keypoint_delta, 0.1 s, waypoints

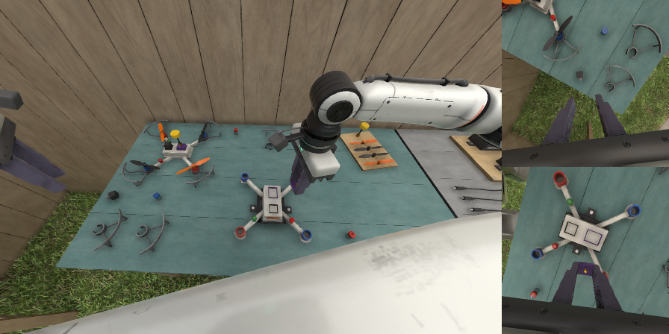R 127 402 237, 0 100 0, -18 0 98, 29. L -483 352 222, 0 100 0, 59 0 -81, 42. Base. Camera 514, 0 80 60, 100 0 0

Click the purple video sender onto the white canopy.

R452493498489500509507500491 L500501500500499500500499500 B500500500
